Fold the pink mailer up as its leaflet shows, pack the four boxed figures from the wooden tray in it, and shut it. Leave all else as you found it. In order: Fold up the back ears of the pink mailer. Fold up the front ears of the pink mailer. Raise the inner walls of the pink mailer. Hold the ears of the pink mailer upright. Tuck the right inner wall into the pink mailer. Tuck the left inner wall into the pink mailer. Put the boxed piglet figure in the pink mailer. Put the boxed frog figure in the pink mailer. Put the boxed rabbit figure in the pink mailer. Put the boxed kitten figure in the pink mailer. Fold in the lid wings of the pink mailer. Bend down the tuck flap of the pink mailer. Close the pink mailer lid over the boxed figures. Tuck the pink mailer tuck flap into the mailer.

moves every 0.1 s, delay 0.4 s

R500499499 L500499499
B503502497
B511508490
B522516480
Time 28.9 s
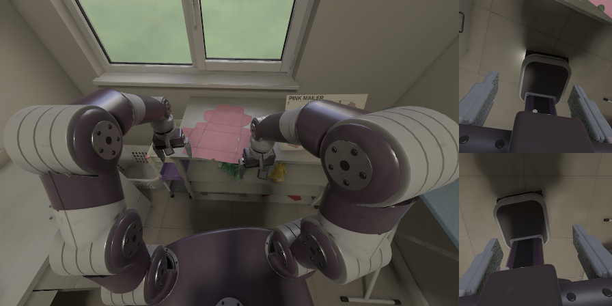C552 R525633328500600500599500514094e542535274 L450630345501600500599499514094e451540285

B532523470
B541529462
B548534456
B552536452
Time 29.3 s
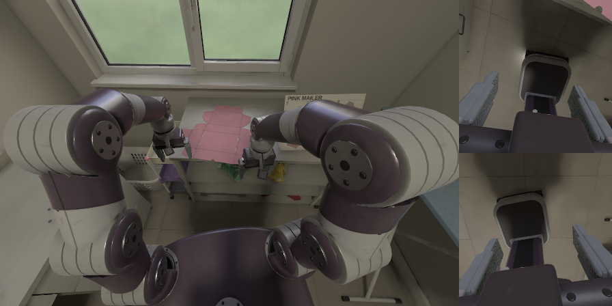C552 R525633329500600500599500514094e541535275 L449630345500600501599500515094e450540285

B554537450
B553536451
B549534455
B543530461
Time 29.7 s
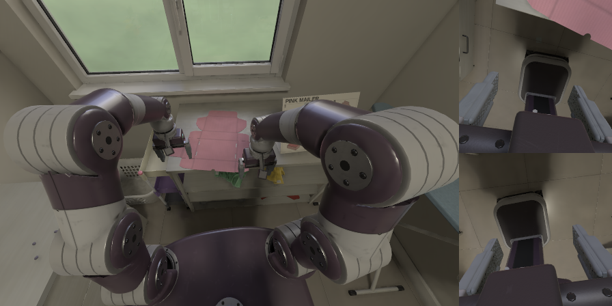C552 R525633328500600500599500514094e542535274 L450630345501600500599499514094e451540285

B534525468
B524518477
B513510487
hold
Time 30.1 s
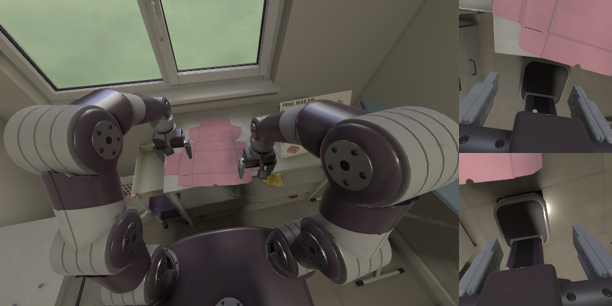C552 R525633328500600500599500514094e544535272 L450631344501600500599499514094e453540281

hold
hold
hold
hold
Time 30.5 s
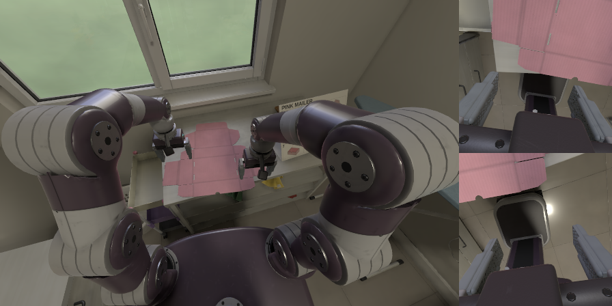C552 R526633328500600500599500514094e543535273 L450630344501600500599499514094e451540283

hold
hold
hold
R500497499 L500497499
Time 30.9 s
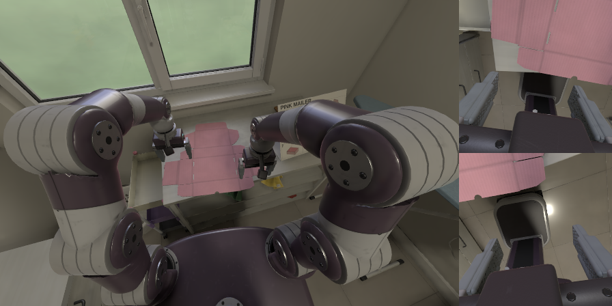C552 R525633328500600500599500514094e542535274 L450630345501600500599499514094e451540285

R500491499e500492500 L500491499e500492500
R500485499e500485501 L500485499e500485501
R500484499e500483502 L500484499e500483501
R500490499e500489501 L500490499e500489501
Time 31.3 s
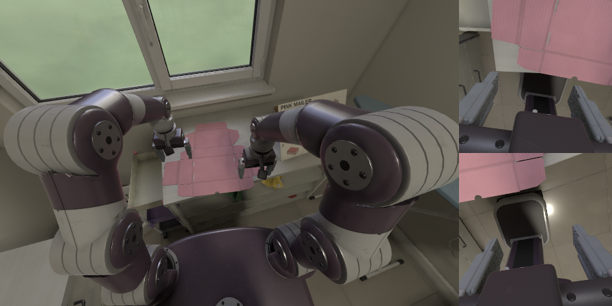C552 R525633328500600500599500514094e542535274 L450630345501600500599499514094e450540285

hold
hold
hold
hold
